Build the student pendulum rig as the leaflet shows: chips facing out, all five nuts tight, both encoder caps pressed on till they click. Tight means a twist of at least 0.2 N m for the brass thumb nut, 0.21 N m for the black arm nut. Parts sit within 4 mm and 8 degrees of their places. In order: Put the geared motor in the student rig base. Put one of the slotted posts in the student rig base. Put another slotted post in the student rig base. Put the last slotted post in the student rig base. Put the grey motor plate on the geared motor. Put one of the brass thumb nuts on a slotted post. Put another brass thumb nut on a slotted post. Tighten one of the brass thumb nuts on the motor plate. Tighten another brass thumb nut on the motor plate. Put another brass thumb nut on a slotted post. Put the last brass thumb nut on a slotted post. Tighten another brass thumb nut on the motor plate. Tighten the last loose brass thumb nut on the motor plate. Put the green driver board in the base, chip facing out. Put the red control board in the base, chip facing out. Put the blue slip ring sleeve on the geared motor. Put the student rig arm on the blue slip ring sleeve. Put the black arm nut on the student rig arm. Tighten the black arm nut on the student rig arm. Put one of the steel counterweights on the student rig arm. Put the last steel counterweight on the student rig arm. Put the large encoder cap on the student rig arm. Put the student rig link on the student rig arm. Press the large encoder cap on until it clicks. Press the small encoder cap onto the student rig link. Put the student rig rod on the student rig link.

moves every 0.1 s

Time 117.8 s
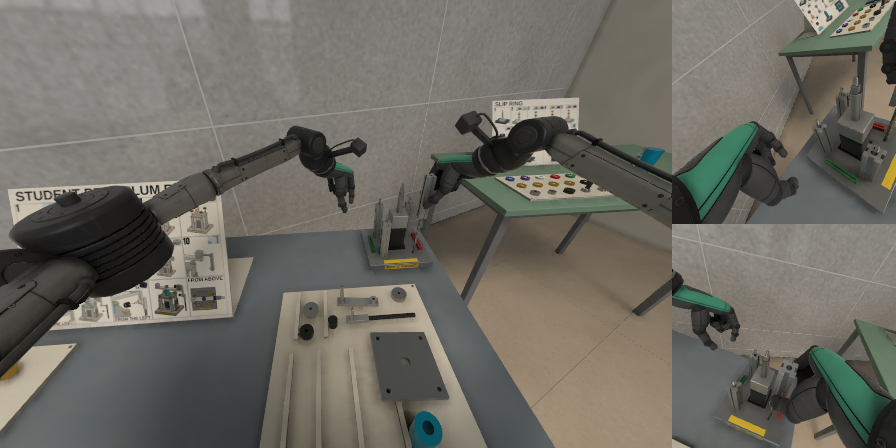C535 R552566365460592503495494600007t517531625i516561626m507545563r490543556l478542551e606544264 L506577381516598493462500408019t515477624i515429625m506457574r490460566l478461559e436536296 E506521

R501544500t499515495
R500537500
R501527499
R501521499
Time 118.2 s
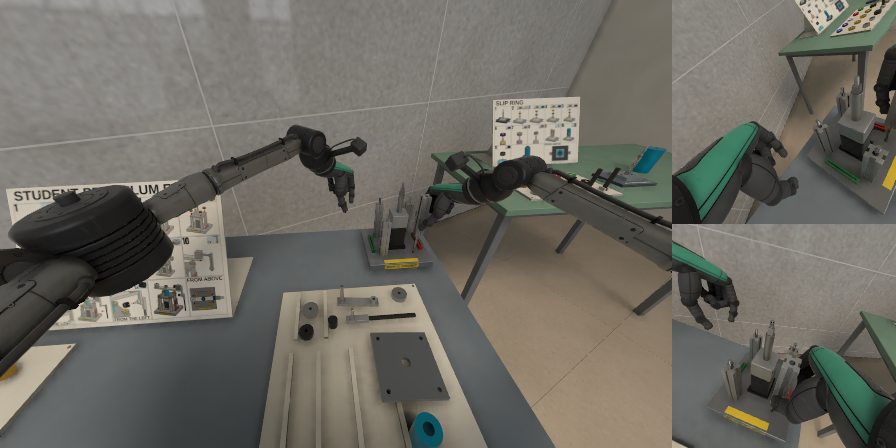C535 R552581364460592502495495600007t517531625i516560626m507545563r490543556l478542551e606550262 L506577381516598493462500408019t515477624i515429625m506457574r490460566l478461559e436536295 E506521

R501516500
R501509500
hold
hold
Rt500512496i502488496
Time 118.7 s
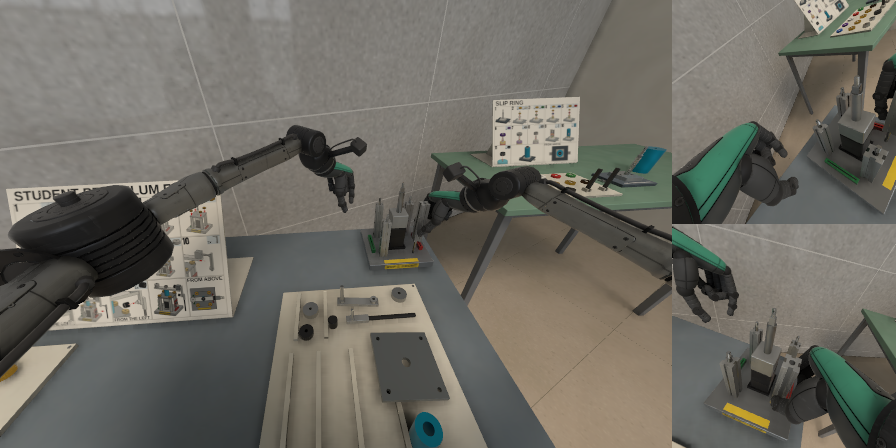C535 R552584364460592502495495600007t517531625i516560626m507545563r490543556l478542551e606552261 L506577381516598493462500408019t515477624i515429625m506457574r490460566l478461559e436536295 E506521

Rt500504499i501496499
Rt500499500i500501500
Rt500499500
Rt500498500i500502500
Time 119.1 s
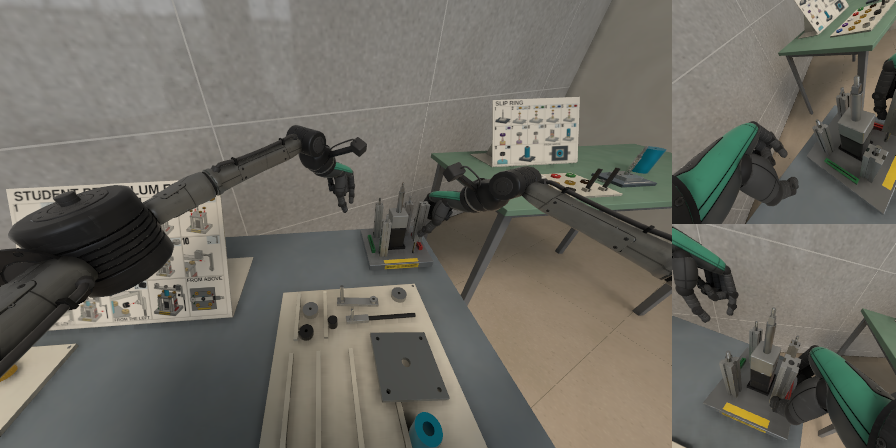C535 R552584364460592502495495600010t517529625i516562626m507545563r490543556l478542551e606552261 L506577381516598493462500408019t515477624i515429625m506457574r490460566l478461559e436536295 E506521

Rt500498500i500502500
Rt499495500i499506500m500500502r500499501l500499501
Rt499494500i499508500m500501504r500498504l500500503
Rt499496500m500499504r500499503l501498505
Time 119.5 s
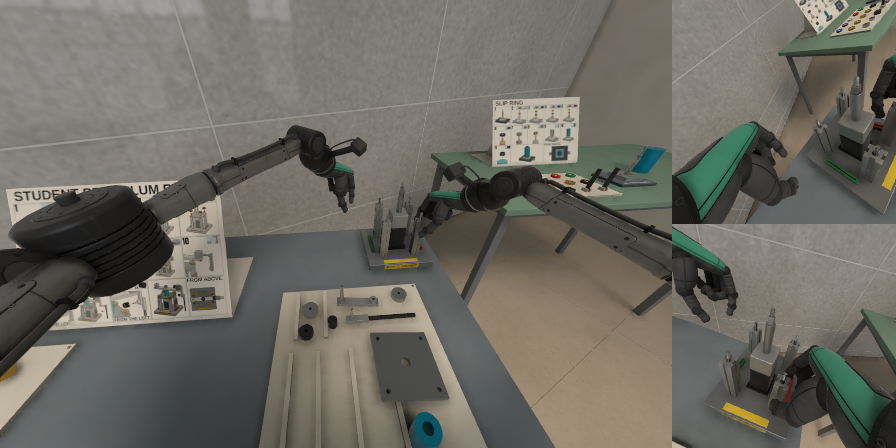C535 R552584364460592502495495600017t516524625i515568626m507545565r490541558l478541552e606552261 L506577381516598493462500408019t515477624i515429625m506457574r490460566l478461559e436536295 E506521

Rm500498507r500499507l501499503
Rm499500505l501498504
Rm500500502
Rt499500500m500500502r500500502l501499503
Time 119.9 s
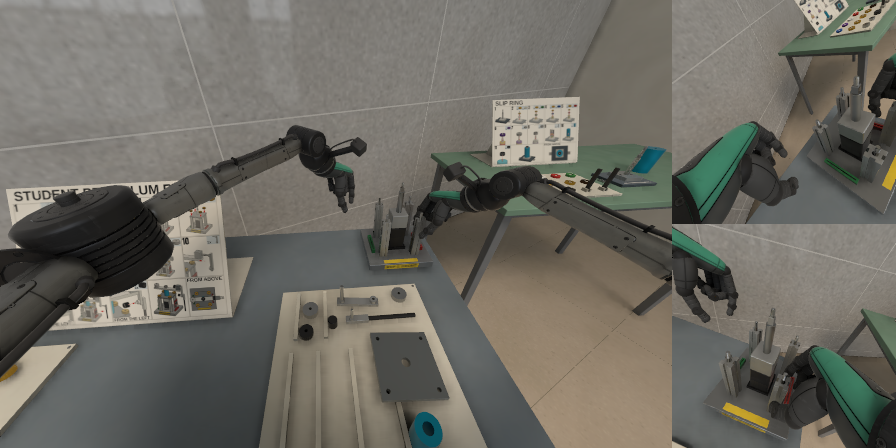C535 R552584364460592502495495600020t516523625i515572626m506544570r490540565l479539558e606552261 L506577381516598493462500408019t515477624i515429625m506457574r490460566l478461559e436536295 E506521

Rm500500502l500500502
R500497500r500500501
R500487500m500500502e501492501
R500475500
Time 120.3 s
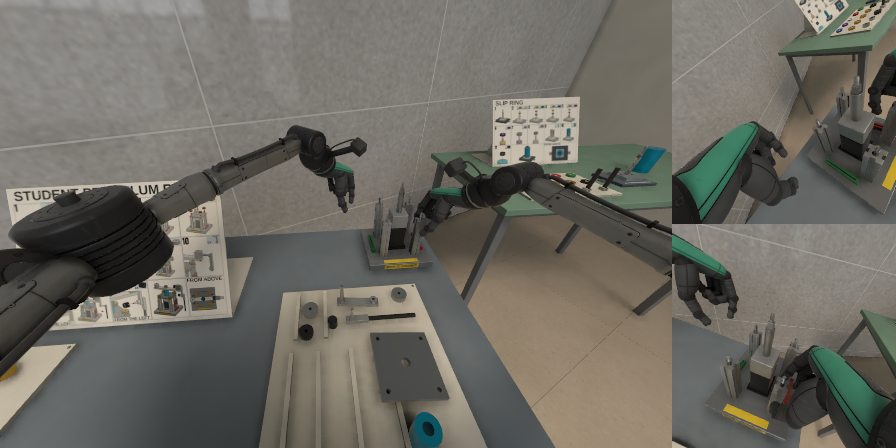C535 R552580364460592502495495600020t515523625i515572626m506544573r490540566l478539560e606551261 L506577381516598493462500408019t515477624i515429625m506457574r490460566l478461559e436536295 E506521

R500468499
R499472499m500500501
R499495500
R500521500
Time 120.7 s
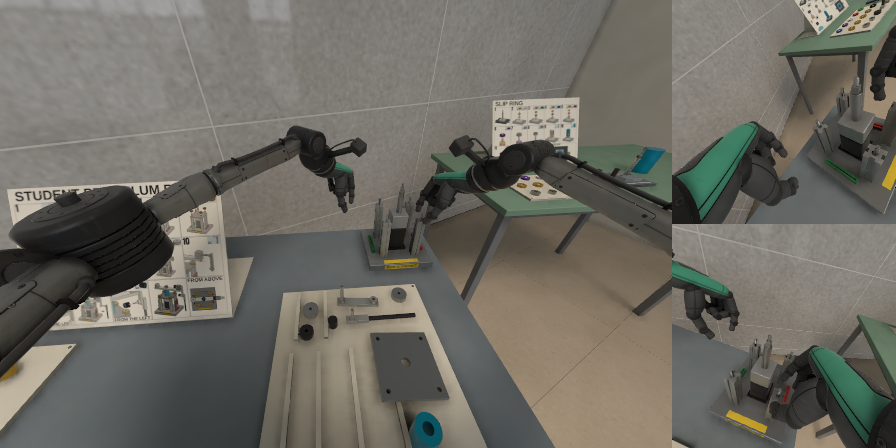C535 R552574364460592502495495600020t515523625i515571626m507544574r490540566l478539560e606548263 L506577381516598493462500408019t515477624i515429625m506457574r490460566l478461559e437536296 E506521

R500535500
R501534500
R500533500e500510497
R500532499e500509497
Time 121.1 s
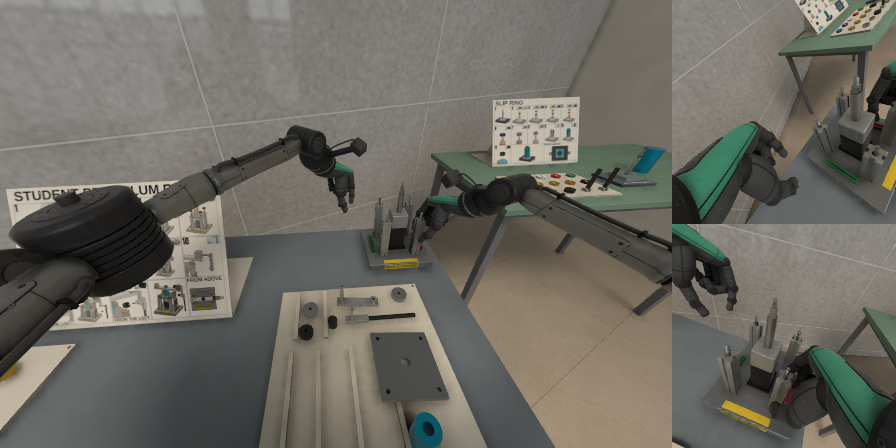C535 R552589364460592502494495600020t515523625i515571626m507544574r490540566l478539560e606553261 L506577381516598493462500408019t515477624i515429625m506457574r490460566l478461559e436536295 E506521

R500526499
R501519500
R500510500
hold
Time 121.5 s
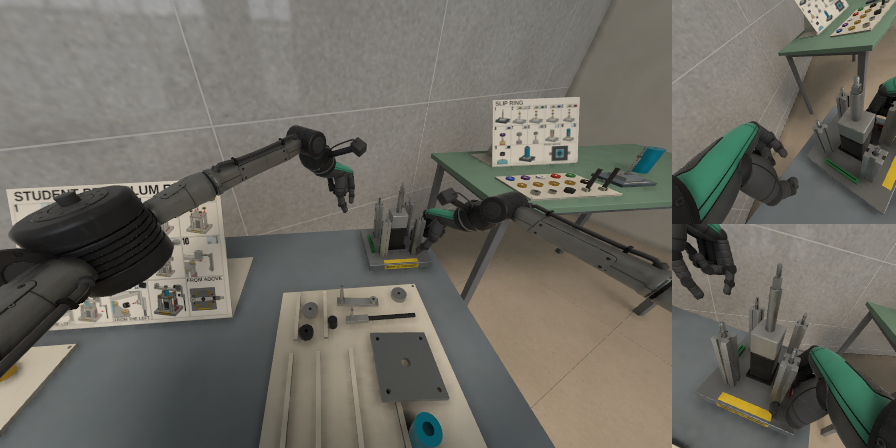C535 R552596364460592502495495600020t515523625i515571626m507544574r490540566l478539560e605556260 L506577381516598493462500408019t515477624i515429625m506457574r490460566l478461559e436536295 E506521

hold
hold
R500486500 L503501487500498499500t500502500i500499500e487497498
R500472500 L506504473500496498500e475497497
R499458499 L508505460500495497500
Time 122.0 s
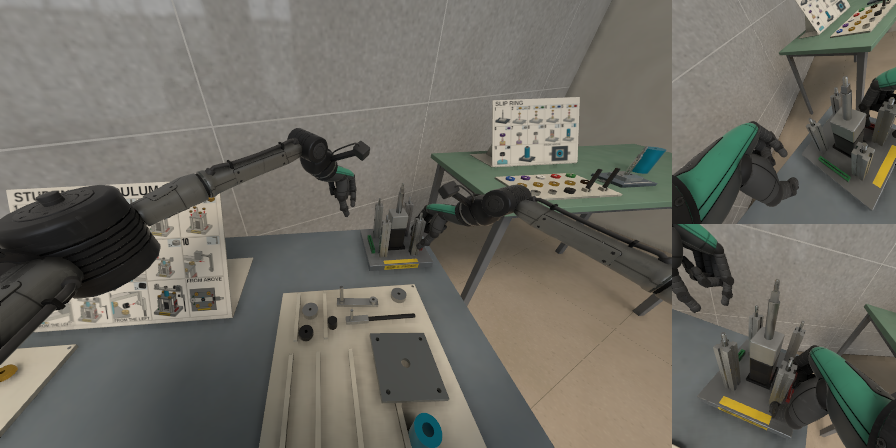C535 R552591364460592502495495600020t515523625i515571626m507544574r490540566l478539560e606554261 L507578376518598494465500406020t515478624i515428625m506457574r490460566l478461559e431536294 E506521

R498453498t500499500i500501500 L510507452499494497500
R499447497 L512507448498493496500
R500447494e503479502 L513508446498492496500e479500493
R503452483499500501500e509480494 L512509445498492496500e484500494
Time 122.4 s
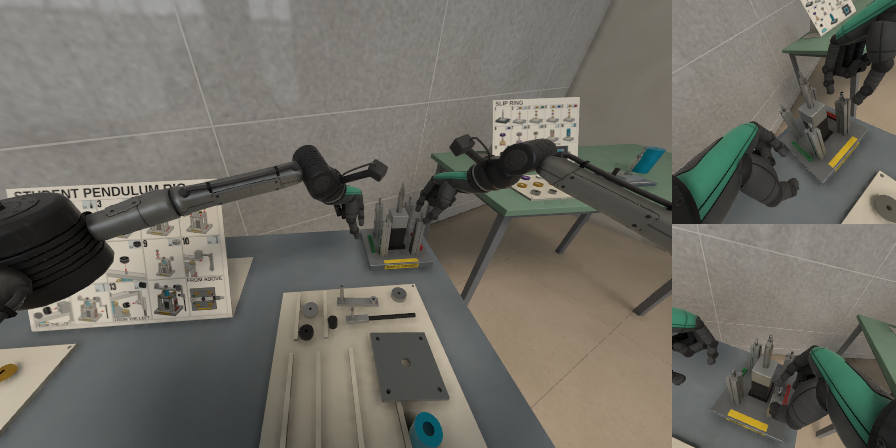C535 R552569363460592503495495600021t515522625i515572626m507544574r490540566l478539560e607546262 L512581355524597495475501403021t515479624i515428625m506457574r490460566l478461559e419536291 E506521

R505458471499500502500 L512508445498493496500e488501495
R508472458499500504500 L513508445498493497500e493503497
R510485449498500504500 L513509445498492497500e497505499
R512495445498500505500 L513509446498492497500e502506501
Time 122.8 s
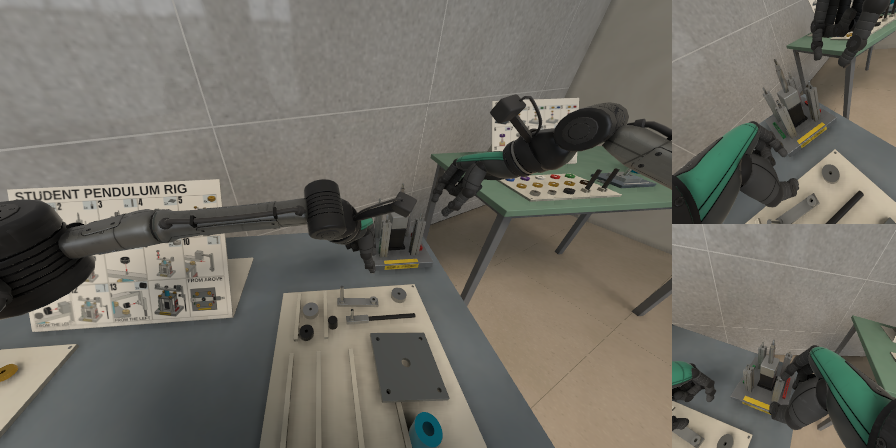C535 R555557347456590502496496600021t515522625i515572626m507544574r490540566l478539560e616543251 L518585332530595497486501401021t515479624i515428625m506457574r490460566l478461559e416537290 E506521

R512498445498500505500 L513509446498493496500e506506502
R511500444497499505500 L513509446498493496500e510507504
R511501444497499505500 L513508446498493496500e516508506
R511504444498500505500 L512509447498492497500e521510507
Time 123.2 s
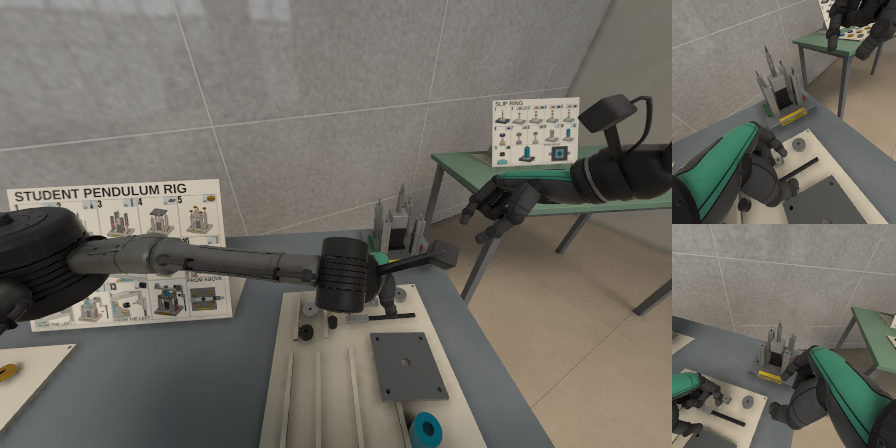C535 R559556324450587500496498600021t515522625i515572626m507544574r490540566l478539560e626540229 L523588309536593498497499400021t515479624i515428625m506457574r490460566l478461559e419540291 E506521

R511508445498500505500 L512508449498493497500e525510507
R510518449497499505500 L510506457499494498500
R509529454497499505500 L507505467499495498500
R508540465 L504503482
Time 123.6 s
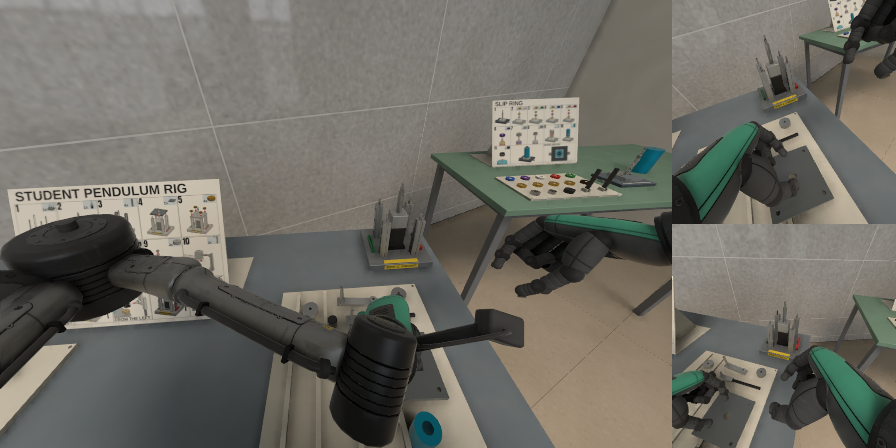C535 R563563302445583498496500600021t515522625i515572626m507544574r490540566l478539560e627532202 L527591291540592501506498400021t515479624i515428625m506457574r490460566l478461559e429544294 E506521

R506548476499500502500 L502502494
R504552485499500502500
R503551490
R502544493
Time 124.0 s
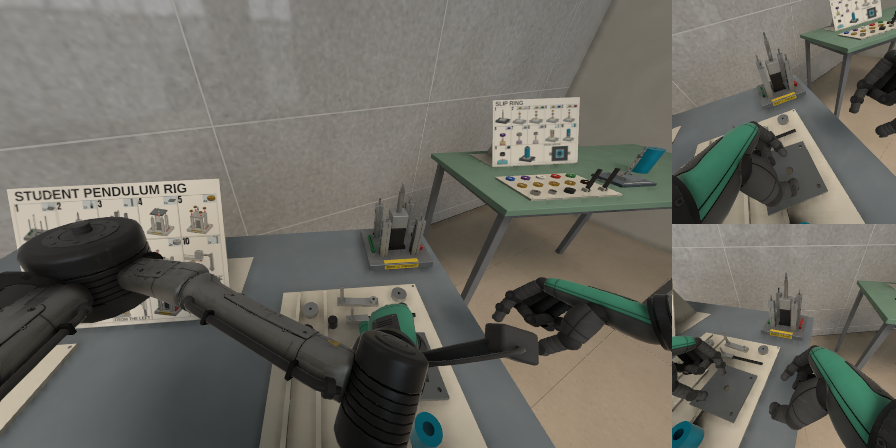C535 R565584294443582497496501600021t515522625i515572626m507544574r490540566l478539560e626528195 L528591290540592500507497400021t515479624i515428625m506457574r490460566l478461559e430545294 E506521

R502534495500500500500
R501519497
hold
hold
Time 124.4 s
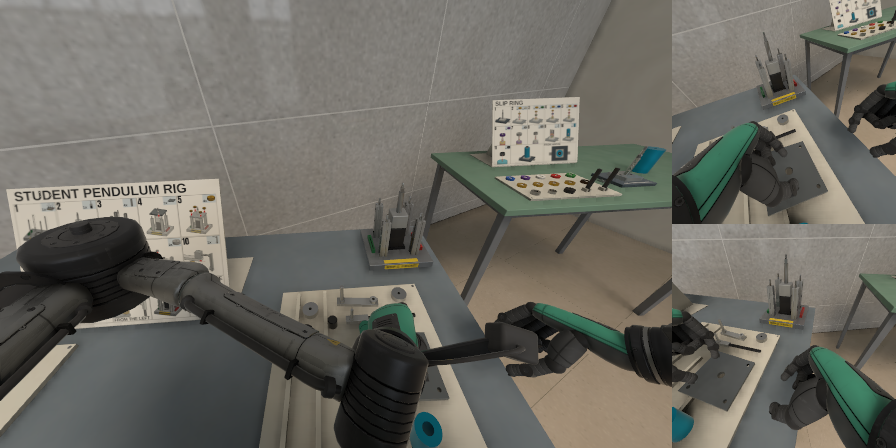C535 R566594293443582497496501600021t515522625i515572626m507544574r490540566l478539560e626529196 L528591290540592500507497400021t515479624i515428625m506457574r490460566l478461559e430545294 E506521

hold
B499503500
B497514499
B494528499
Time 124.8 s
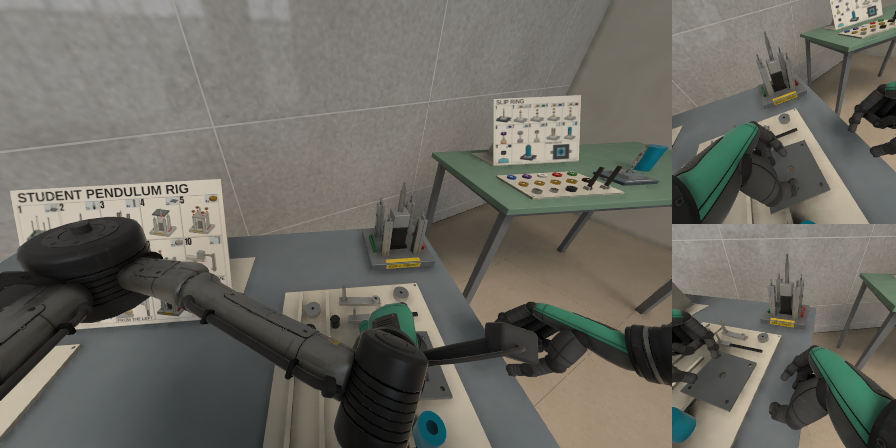C535 R565594293442582497496501600021t515522625i515572626m507544574r490540566l478539560e626529196 L527592290539592500507497400021t515479624i515428625m506457574r490460566l478461559e430545294 E506521

L495498499 B493538499
B492539500
B494531500
B496517500
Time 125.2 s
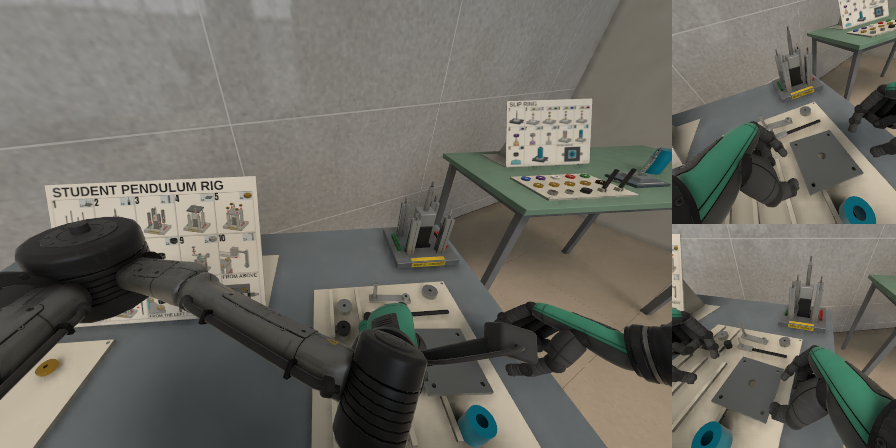C535 R566593293443582497496501600021t515522625i515572626m507544574r490540566l478539560e629529197 L528591290541591500507497400021t515479624i515428625m506457574r490460566l478461559e433545294 E506521

hold
hold
hold
hold
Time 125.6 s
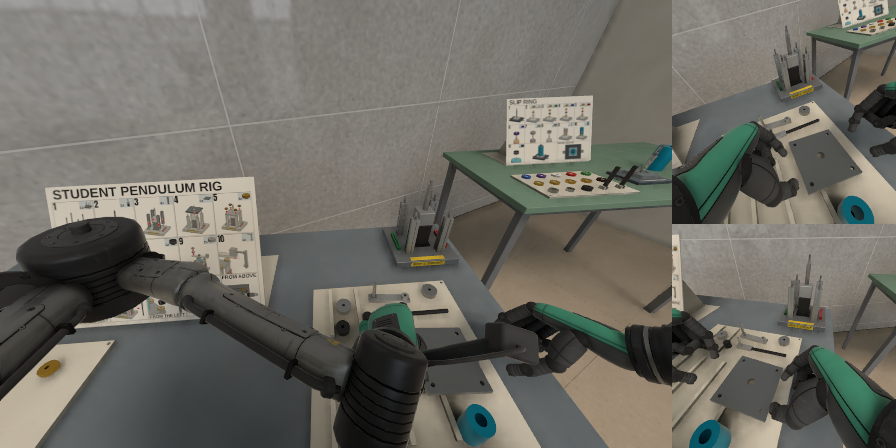C535 R566594293443582497496501600021t515522625i515572626m507544574r490540566l478539560e626529196 L528591290540592500507497400021t515479624i515428625m506457574r490460566l478461559e430545294 E506521

hold
hold
hold
R501494499499500501500 L502493501
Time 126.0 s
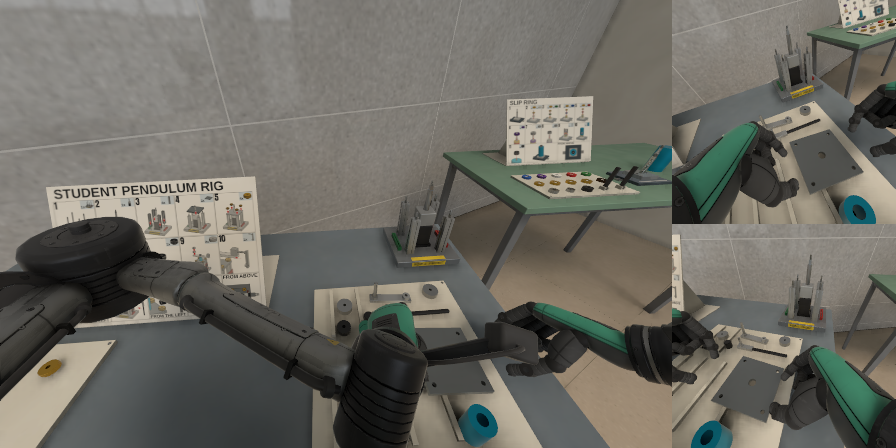C535 R566594293443582497496501600021t515522625i515572626m507544574r490540566l478539560e626529196 L528591290540592500507497400021t515479624i515428625m506457574r490460566l478461559e430545294 E506521

R500489498499500502500 L502488503501500500500
R500497498 L501496502
R500509499 L501508501
R500510500 L501509501
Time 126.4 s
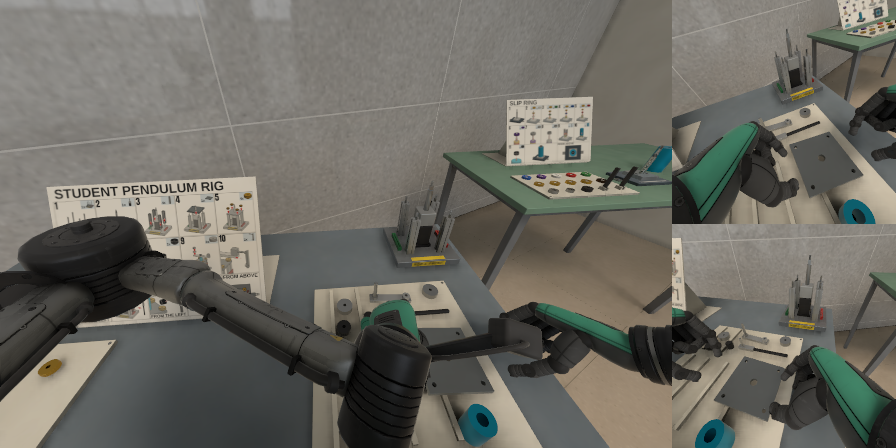C535 R566594293441581496496502600021t515522625i515572626m507544574r490540566l478539560e626529196 L529591291540592501507498400021t515479624i515428625m506457574r490460566l478461559e431545294 E506521

hold
L499500500
hold
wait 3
R499500500
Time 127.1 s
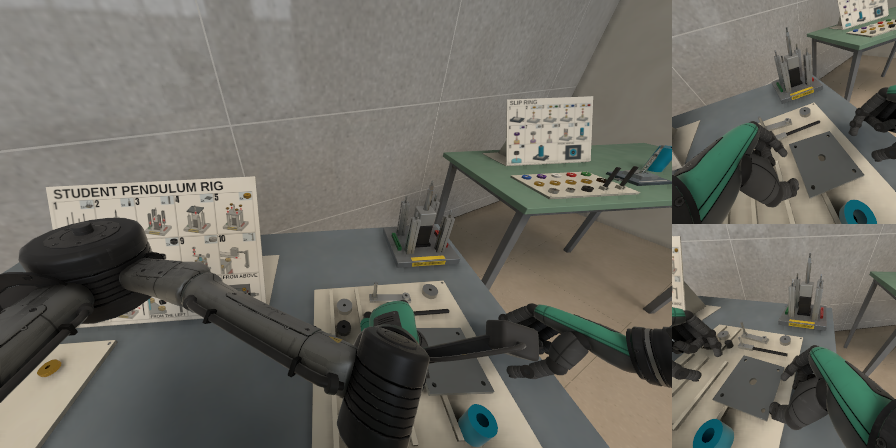C535 R566594293441581496496502600021t515522625i515572626m507544574r490540566l478539560e626529196 L528591291540592501507498400021t515479624i515428625m506457574r490460566l478461559e431545294 E506521

hold
hold
hold
R500508500 L501509498500500499500
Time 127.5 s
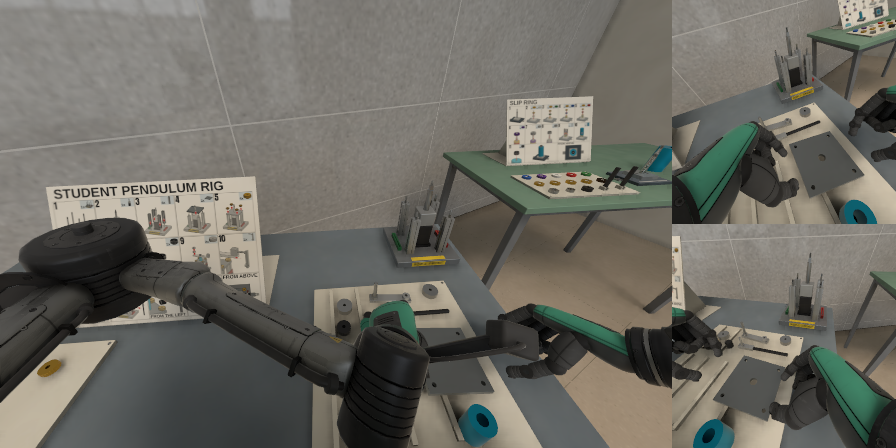C535 R566594293441581496496501600021t515522625i515572626m507544574r490540566l478539560e626529196 L529591291540592501507498400021t515479624i515428625m506457574r490460566l478461559e431545294 E506521

R500517500501499499500 L501519497
R499522500 L502524497e502510499
R499522500 L502524497500500499500e503508499
R498519500500500499500 L502520498
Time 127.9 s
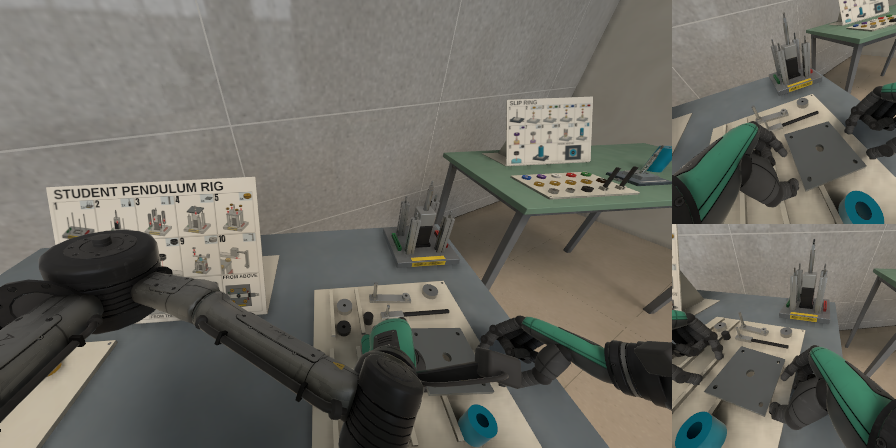C535 R565604293442582496495501600021t515522625i515572626m507544574r490540566l478539560e627531199 L529601289541591501507498400021t515479624i515428625m506457574r490460566l478461559e431549294 E506521

R498514499 L503515499
R496507500 L505508500
R495503499 L505503500
R492502498i499501500 L506501500
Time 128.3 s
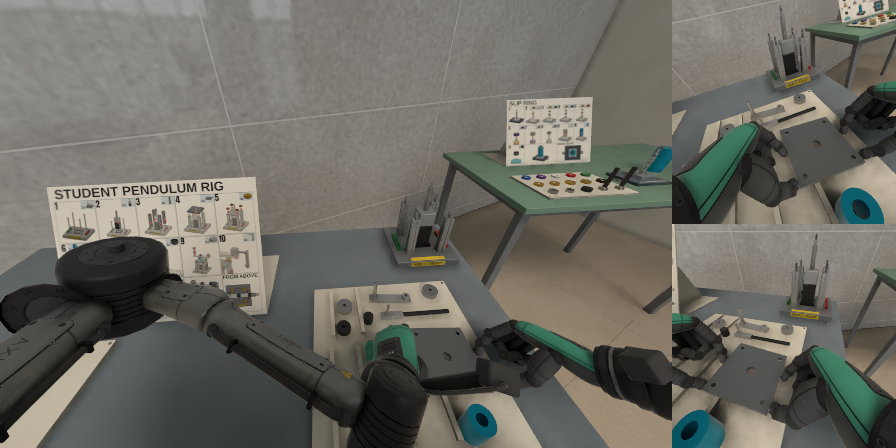C535 R564606293443582497495500600021t514522625i515571626m507544574r490540566l478539560e627533201 L531605290541591501507498400021t514479624i515428625m506457574r490460566l478461559e433552294 E506521

R491502498 L507501501
R490502498t502499500 L508500501
R489502498i501502500 L509500500t503500500i501499500
Rt504499500
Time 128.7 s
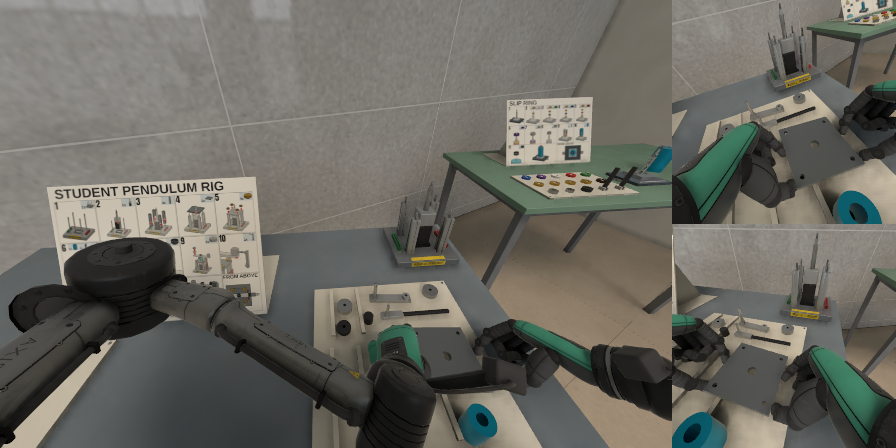C535 R564605293444583497496501600021t512522624i514572625m507544574r490540566l478539560e627532202 L532605290540592502508498400021t511478624i514427625m506457574r490460566l478461559e435553294 E506521

L508498500t505500501
R489499498t505499500 L508496500t506501501
R489496498t506498500i502501500 L508493500t505498500i502503500
R489492498 L508490499t504493499i502508499m500500498r500500498l501500498
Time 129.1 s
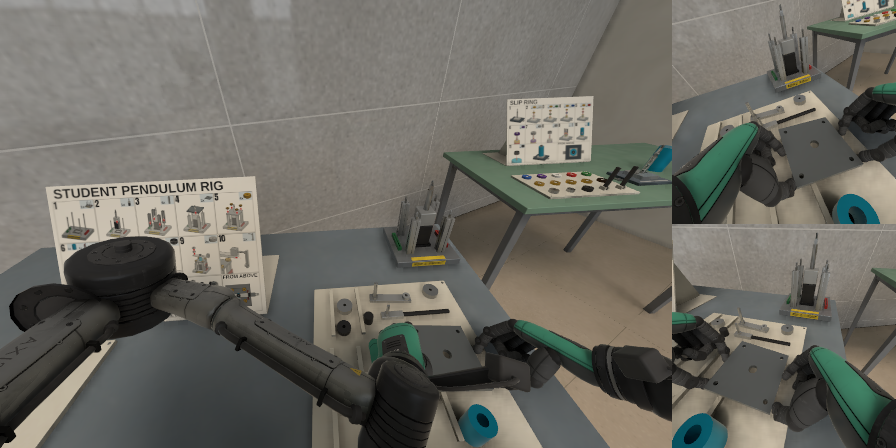C535 R563605293444583497497501600021t512523623i514574625m507544574r490540566l478539560e627532201 L532603290540592502509498400020t511477624i514426625m506457574r490460566l478461559e435552293 E506521

R489488498t506498501 L507487498t504491499i502510499m500500497r500500497
R489485498t504505500i502493500m500500499r500500499l501500499 L507485498m500500497r500500497l501500497e503491502
R489483498t504511499i502488499m500500497r500500497l501500497 L507484498t504496500m500500497r500500497
R489483498t505515497i503484497 L507484498t504500500i502506499m500500497r500500497l501500498
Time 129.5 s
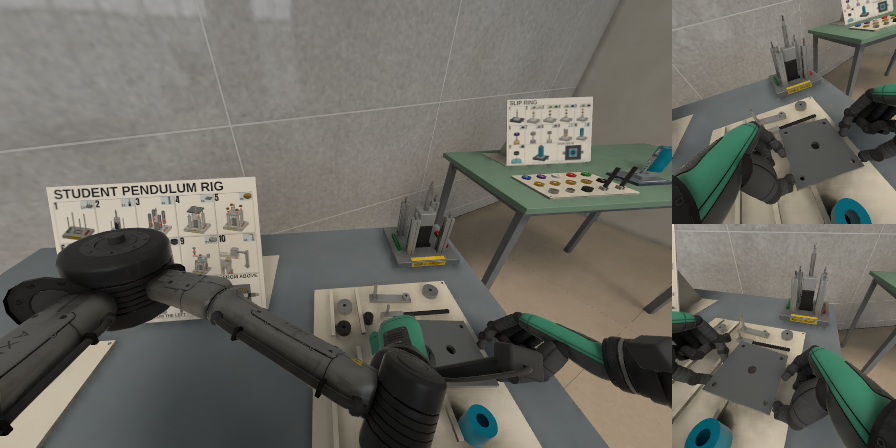C535 R563599293444583497497501600015t512527623i514572625m507544572r490540564l479539558e627530199 L532598290540592502509498400013t512471623i514429625m507457570r490460562l479461556e436549294 E506521

R489485498t505511498m500500497r500500497l501500497 L507486498t503503501i501504500m500500497r500500497l500500498
R488490497t503502500i502491499m500500497r500500497l501500497 L507491499i501502500r500499498l500499498
Rt502495501i501497500m500500497 Lt505503501i501500501r500499500l500499500
Rt501493502i501500501m500500497r500500497l500500498 L508498499i501499500m500500502r500499501
